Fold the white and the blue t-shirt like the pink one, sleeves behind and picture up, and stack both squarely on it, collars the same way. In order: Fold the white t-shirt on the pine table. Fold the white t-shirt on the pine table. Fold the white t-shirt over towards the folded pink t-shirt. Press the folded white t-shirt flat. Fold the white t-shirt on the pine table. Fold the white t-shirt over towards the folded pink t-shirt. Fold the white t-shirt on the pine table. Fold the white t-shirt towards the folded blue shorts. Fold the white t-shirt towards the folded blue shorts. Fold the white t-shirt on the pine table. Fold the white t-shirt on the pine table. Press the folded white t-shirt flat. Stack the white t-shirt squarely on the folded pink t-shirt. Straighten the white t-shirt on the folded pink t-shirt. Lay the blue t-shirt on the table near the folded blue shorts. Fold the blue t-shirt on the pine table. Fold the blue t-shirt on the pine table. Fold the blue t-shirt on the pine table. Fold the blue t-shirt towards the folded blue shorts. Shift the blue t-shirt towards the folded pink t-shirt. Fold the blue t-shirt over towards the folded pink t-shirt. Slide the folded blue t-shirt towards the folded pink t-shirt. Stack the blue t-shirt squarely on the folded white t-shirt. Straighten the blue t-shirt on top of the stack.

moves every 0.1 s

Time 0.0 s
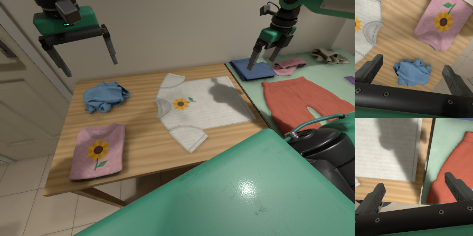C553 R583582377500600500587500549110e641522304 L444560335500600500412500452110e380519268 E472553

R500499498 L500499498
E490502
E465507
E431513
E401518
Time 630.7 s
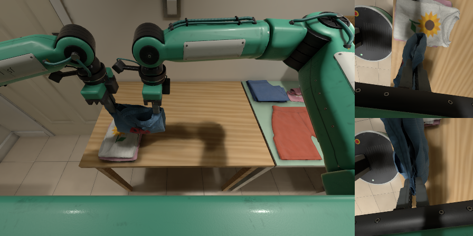C553 R484594329496600501498499600008e579540333 L448596329504600500501500600006e361550292 E500553

B464551500
B467548499
B471543499
B476535500
B483524500
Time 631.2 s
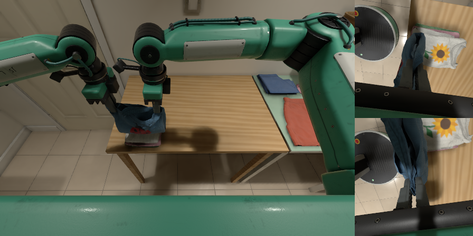C553 R485595330497600501498499600008e581541334 L449596329504600500501500600006e363550293 E500553

B491512500
hold
hold
hold
hold
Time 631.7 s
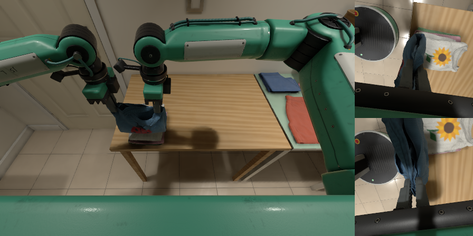C553 R484595329496600500498500600008e579541333 L448596329503600499501501600006e361550292 E500553

hold
hold
hold
hold
hold
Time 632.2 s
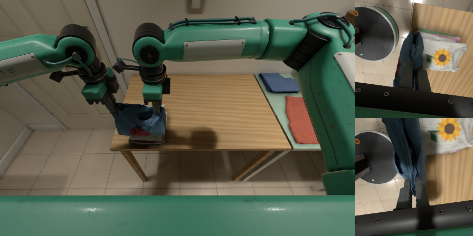C553 R484595329496600500498500600008e580541333 L448596329504600499501500600006e361550292 E500553

hold
hold
hold
hold
hold
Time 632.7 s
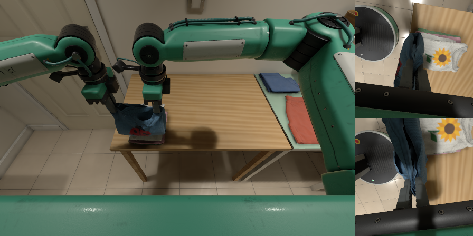C553 R484595329496600500498500600008e580541333 L448596329504600499501500600006e361550292 E500553

hold
hold
hold
hold
hold
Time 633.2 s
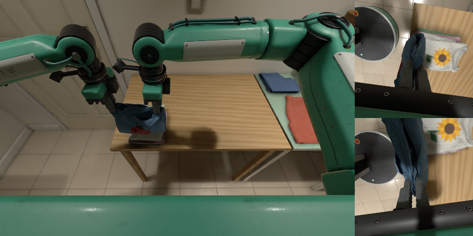C553 R484595329496600500498500600008e580541333 L448596329504600499501500600006e361550292 E500553

hold
hold
hold
hold
hold
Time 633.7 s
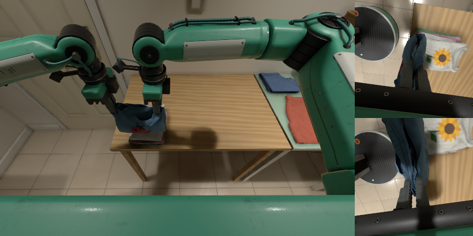C553 R484595329496600500498500600008e580541333 L448596329504600499501500600006e361550292 E500553

hold
hold
hold
R501502498 L501502499
R501505498 L501506499
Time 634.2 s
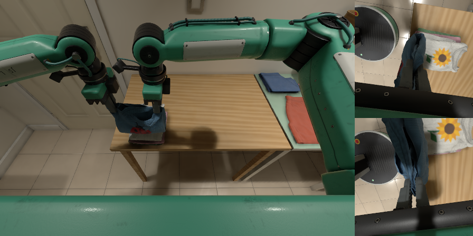C553 R484595329496600500498499600008e580541333 L448596329504600499501500600006e361550292 E500553

R501509498499500500500 L501510499499500500500
R500512498498500500500 L500512499
R500513498498499500500 L500513500499499500500
R500513498498499500500 L500513500498499500500
R501513499498500500500 L501513500
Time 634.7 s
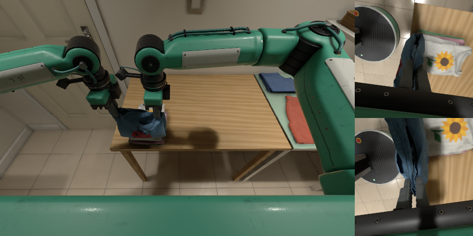C553 R484601329497600497497503600008e579545334 L448603329504600497501503600006e361553292 E500553

R501513500498500500500 L501514500499500500500
R501513500498500500500 L501514501498500500500
R501514501498500500500 L501513501498500500500
R501513503498500500500 L501513502497500501500
R501512504497500501500 L501512503497500501500
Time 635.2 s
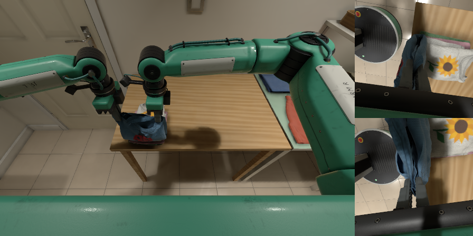C553 R484609330497600493497507600008e579551335 L448611330504600493501507600006e362557293 E500553

R501510506495500501500 L501510506496500500500
R501508508494500500500 L501508507495500500500
R501506509494500500500 L501506509494500500500
R501505511494500500500 L501504510494500500500
R501505511494500500500e497505501 L501504510493500500500
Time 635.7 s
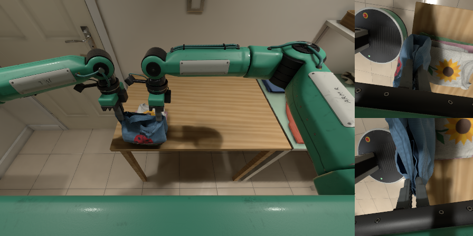C553 R484614335497598483498517598008e579556335 L448615335504599484502516599006e365559297 E500553

R501505510494499500500 L501504509493500500500e509501510
R501504510493499500500 L501504509493500500500
R500504510492500500500 L501504509493499500500
R501505511492500500500 L501505510492500500500
R501504511493500500500 L501504509492500500500
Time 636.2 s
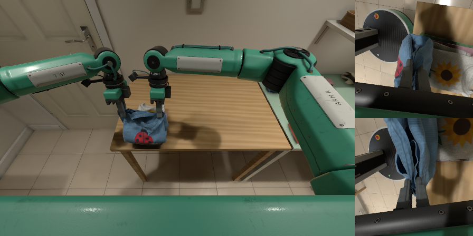C553 R484617341498595469497531595008e576560335 L448618341504595470502530595006e370561302 E500553

R501503508494500500500 L501502507493500500500
R501502505495500500500 L500501505495500501500
L500500502
hold
R501499499 L501499499500500500500
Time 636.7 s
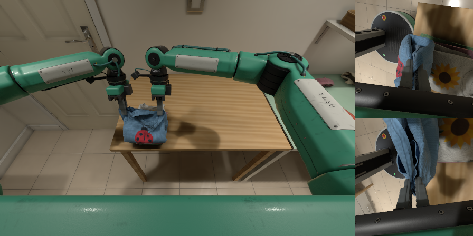C553 R484618343498593462497537593008e574562335 L447620343504593463502537593006e373562305 E500553

hold
L501499499
hold
hold
R501499499
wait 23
R501498498501500500500 L501497498
R501496496502500500500 L501496496502500500500
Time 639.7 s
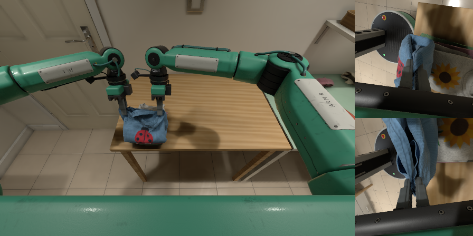C553 R484618343498593464497536593008e574562335 L448619343504593463502537593006e373562305 E500553

R502494494503500500500 L501494495504500500500
R501493493504500501500 L501493493504500500500
R501493492505500501500 L501493493504500500500
R501494492505500500500 L501494493505500500500
R501494492505500500500 L501494493505500500500
